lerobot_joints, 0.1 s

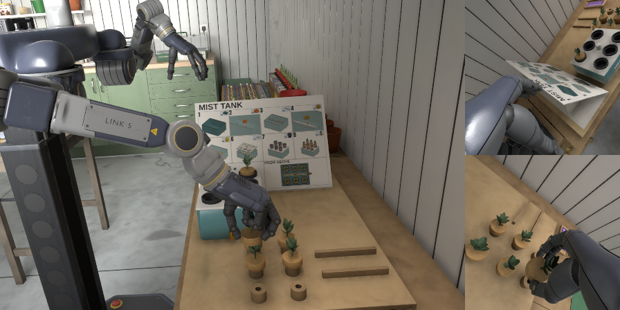R joints 80 102 -111 103 77 -34 33, 481 -373 146, 0 0 -100, 100 1 0, 37, tips 15 22 124, 24 74 125, 7 73 125, -10 41 57, -22 41 52. L joints 87 94 -36 130 114 -93 29, 300 226 361, 0 0 -100, -92 40 0, 96, tips 15 12 123, 21 -106 124, 4 -106 125, -13 -107 122, -28 -104 102. Torso joints 562. Base. Camera 477 -1002 560, -3 93 -37, 100 1 -6
{"right_j1.pos": 79.6, "right_j2.pos": 102.2, "right_j3.pos": -110.9, "right_j4.pos": 103.1, "right_j5.pos": 77.4, "right_j6.pos": -33.5, "right_j7.pos": 32.6, "right_grip.pos": 38, "right_thumb_x.pos": 15.0, "right_thumb_y.pos": 21.7, "right_thumb_z.pos": 124.1, "right_index_x.pos": 24.1, "right_index_y.pos": 73.6, "right_index_z.pos": 125.0, "right_middle_x.pos": 6.6, "right_middle_y.pos": 73.5, "right_middle_z.pos": 125.0, "right_ring_x.pos": -10.1, "right_ring_y.pos": 41.0, "right_ring_z.pos": 57.1, "right_little_x.pos": -21.6, "right_little_y.pos": 40.8, "right_little_z.pos": 51.9, "left_j1.pos": 87.2, "left_j2.pos": 94.2, "left_j3.pos": -36.1, "left_j4.pos": 129.9, "left_j5.pos": 113.6, "left_j6.pos": -93.3, "left_j7.pos": 29.0, "left_grip.pos": 100, "left_thumb_x.pos": 15.0, "left_thumb_y.pos": 12.0, "left_thumb_z.pos": 123.1, "left_index_x.pos": 21.1, "left_index_y.pos": -105.7, "left_index_z.pos": 124.2, "left_middle_x.pos": 4.0, "left_middle_y.pos": -106.2, "left_middle_z.pos": 125.3, "left_ring_x.pos": -12.5, "left_ring_y.pos": -106.9, "left_ring_z.pos": 121.5, "left_little_x.pos": -28.1, "left_little_y.pos": -104.4, "left_little_z.pos": 102.2, "t1.pos": 562.0, "forward.pos": 0.0, "left.pos": 0.0, "turn_left.pos": 0.0}

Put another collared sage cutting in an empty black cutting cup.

{"right_j1.pos": 78.2, "right_j2.pos": 102.2, "right_j3.pos": -107.3, "right_j4.pos": 110.7, "right_j5.pos": 68.9, "right_j6.pos": -39.6, "right_j7.pos": 45.3, "right_grip.pos": 23, "right_thumb_x.pos": 15.7, "right_thumb_y.pos": 31.4, "right_thumb_z.pos": 122.4, "right_index_x.pos": 22.7, "right_index_y.pos": 69.0, "right_index_z.pos": 124.3, "right_middle_x.pos": 6.4, "right_middle_y.pos": 69.2, "right_middle_z.pos": 124.1, "right_ring_x.pos": -10.4, "right_ring_y.pos": 41.0, "right_ring_z.pos": 57.1, "right_little_x.pos": -21.1, "right_little_y.pos": 40.6, "right_little_z.pos": 51.9, "left_j1.pos": 87.2, "left_j2.pos": 94.2, "left_j3.pos": -36.2, "left_j4.pos": 129.9, "left_j5.pos": 113.5, "left_j6.pos": -93.2, "left_j7.pos": 29.0, "left_grip.pos": 100, "left_thumb_x.pos": 15.0, "left_thumb_y.pos": 12.0, "left_thumb_z.pos": 123.1, "left_index_x.pos": 21.1, "left_index_y.pos": -105.7, "left_index_z.pos": 124.2, "left_middle_x.pos": 4.0, "left_middle_y.pos": -106.2, "left_middle_z.pos": 125.3, "left_ring_x.pos": -12.5, "left_ring_y.pos": -106.9, "left_ring_z.pos": 121.5, "left_little_x.pos": -28.1, "left_little_y.pos": -104.4, "left_little_z.pos": 102.2, "t1.pos": 562.1, "forward.pos": 0.0, "left.pos": 0.0, "turn_left.pos": 0.0}
